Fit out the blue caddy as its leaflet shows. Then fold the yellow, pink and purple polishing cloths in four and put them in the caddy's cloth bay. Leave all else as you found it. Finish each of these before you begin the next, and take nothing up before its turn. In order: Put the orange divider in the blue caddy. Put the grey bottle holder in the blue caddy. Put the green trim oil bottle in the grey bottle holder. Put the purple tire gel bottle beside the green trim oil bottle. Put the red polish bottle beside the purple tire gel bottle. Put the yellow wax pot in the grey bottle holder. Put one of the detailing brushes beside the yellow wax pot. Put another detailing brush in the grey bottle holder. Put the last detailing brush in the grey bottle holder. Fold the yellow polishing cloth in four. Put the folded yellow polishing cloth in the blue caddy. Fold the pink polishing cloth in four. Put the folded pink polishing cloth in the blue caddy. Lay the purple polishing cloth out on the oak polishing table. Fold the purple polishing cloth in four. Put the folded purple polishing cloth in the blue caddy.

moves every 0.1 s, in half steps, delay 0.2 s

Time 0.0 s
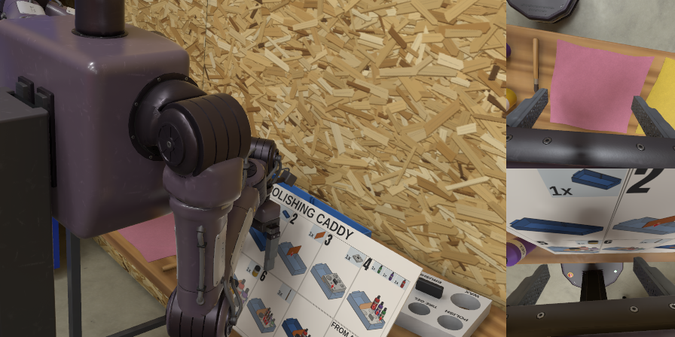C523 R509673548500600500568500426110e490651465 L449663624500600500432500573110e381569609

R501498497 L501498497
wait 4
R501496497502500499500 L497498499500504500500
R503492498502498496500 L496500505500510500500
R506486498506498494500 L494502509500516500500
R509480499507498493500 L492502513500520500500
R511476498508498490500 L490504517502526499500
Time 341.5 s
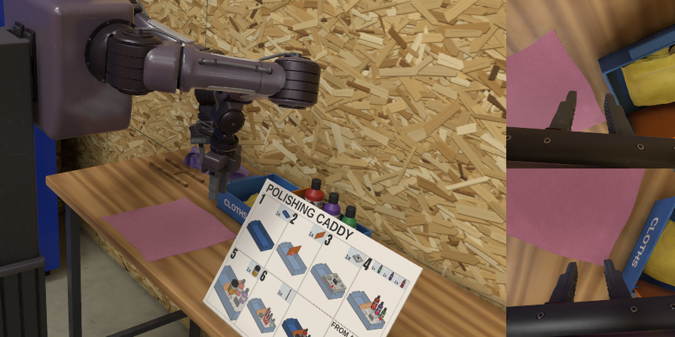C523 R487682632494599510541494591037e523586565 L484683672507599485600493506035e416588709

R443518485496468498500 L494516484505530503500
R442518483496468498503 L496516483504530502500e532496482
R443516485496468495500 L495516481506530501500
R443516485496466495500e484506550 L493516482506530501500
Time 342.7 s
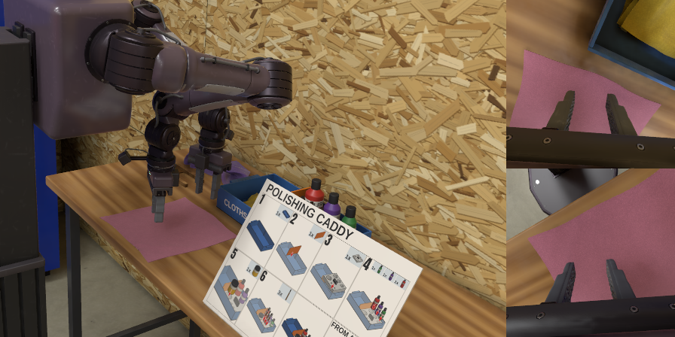C523 R451696625498600499467500594040e510596594 L482697662497600496580500439041e431590698

R460524505502472499500 L500524490503526497500
R468520503502476499500 L501518489502520496500
R476516502502482499500 L501512492503514497500
R483512501502488499500 L501508494502512499500
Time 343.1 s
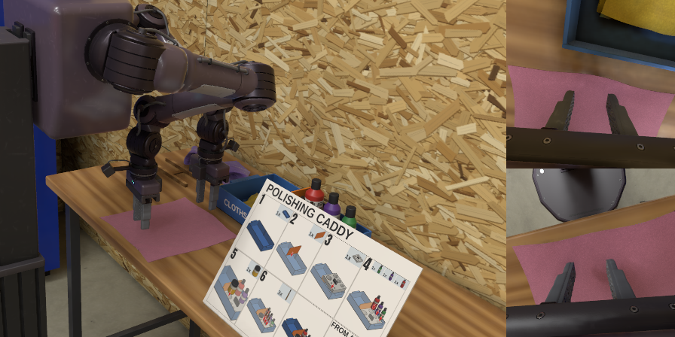C523 R442702626499600499446500584040e502600602 L482703660498600499565500424041e433592696

L499504496
R496500498
hold
hold
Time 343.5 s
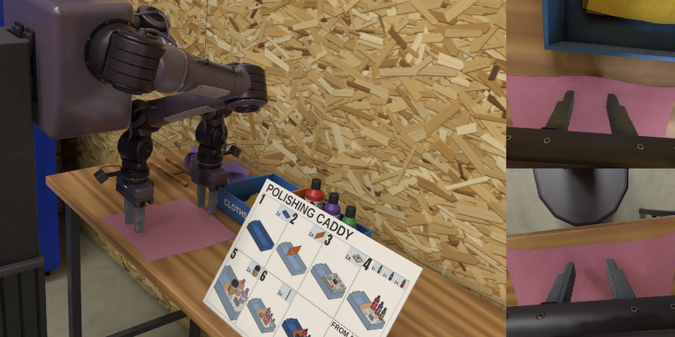C523 R439705626500600500440500580040e500602604 L482705659499600500560500420041e434592695

R500502497 L499502498
R500506497 L499506498
R499510498 L499510498
R499514498 L499512498502500499500
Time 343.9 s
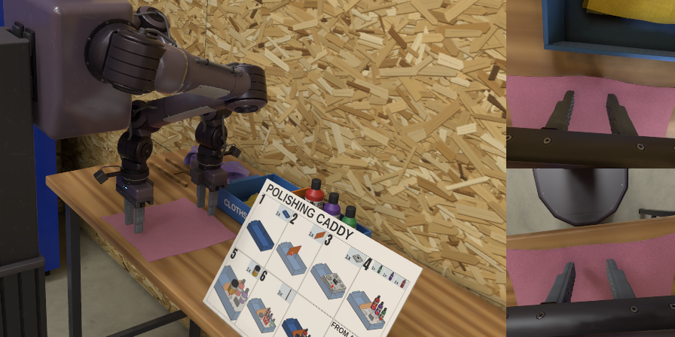C523 R439705626500600500440500580040e500602603 L482706659499600500560500420041e434593695

R499516498e497502503 L497512500
R499514498 L497512500
R500510500 L499510498
R499508498 L499508498
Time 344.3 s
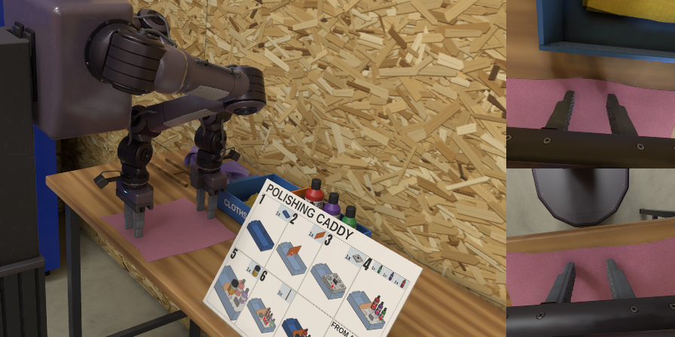C523 R439709626500600500440500580040e499603604 L482709659500600500560500420041e434595694

hold
hold
hold
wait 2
R499500498 L499500498
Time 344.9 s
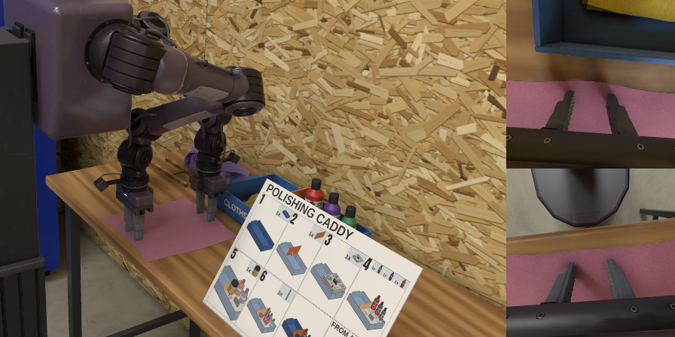C523 R439710626500600500440500580040e499604604 L482710659500600500560500420041e435595694

R499502498 L499502498
R499504498
R499504498
R499504498 L499502498
R499504498500500500494 L499502498500500500492
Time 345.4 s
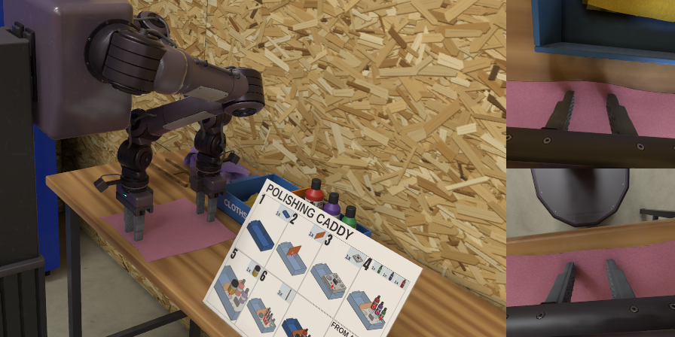C523 R439710626500600500440500580040e499604604 L482710659500600500560500420041e435596694

hold
L499504498
R500502497
R500502497 L499502498
L499502498500500500500
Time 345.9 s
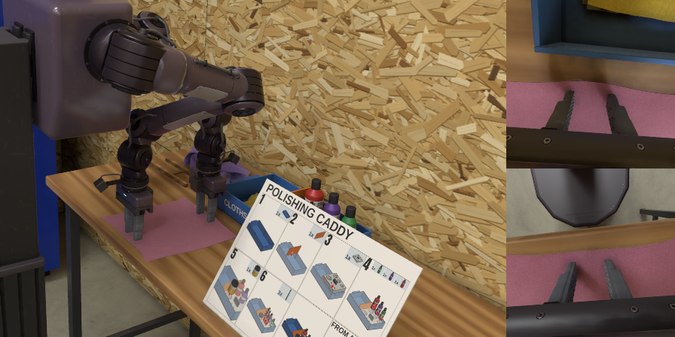C523 R439710626500600500440500580034e499604604 L482710659500600500560500420035e434596694

R500502497500500500492 L499502498500500500493
hold
R499504498
hold
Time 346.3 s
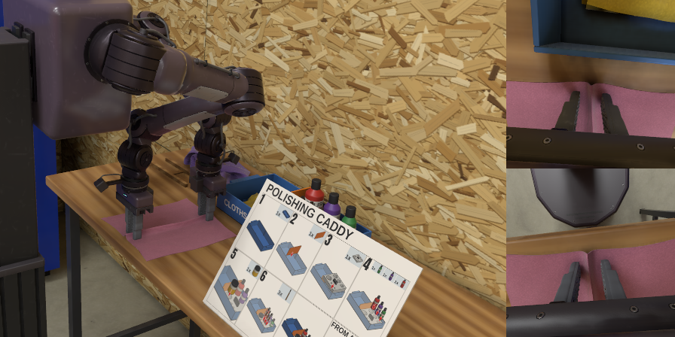C523 R439710626500600500440500580027e499604604 L482710659500600500560500420027e434596694

R500504497500500500493 L499504498500500500492
R500502497
L497502500
R499504498
R500504497502500499493 L499502498500500500493
hold
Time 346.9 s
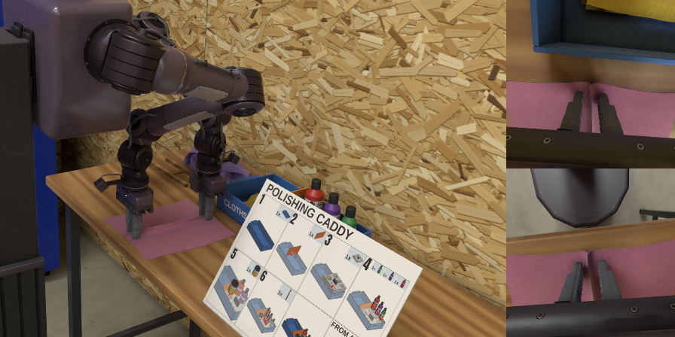C523 R439710626499600500440500580020e499604604 L482710659500600500560500420019e434596694

hold
R499502498 L497504500
R499502498500500500495 L497504500500500500495
hold
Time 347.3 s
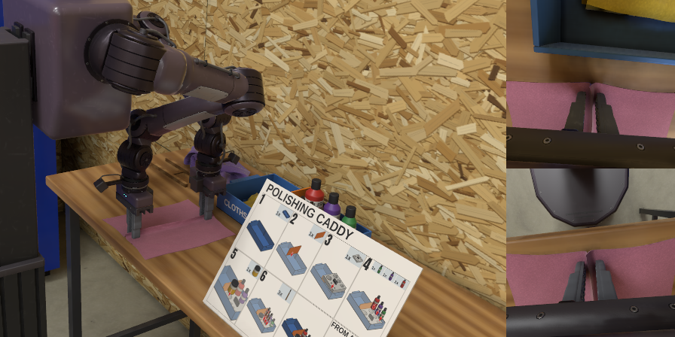C523 R439710626500600500440500580013e499604604 L482710659501600500560500420012e434596694

R500504497 L499502498
hold
R500504497500500500495 L499502498500500500495
hold
R499502498
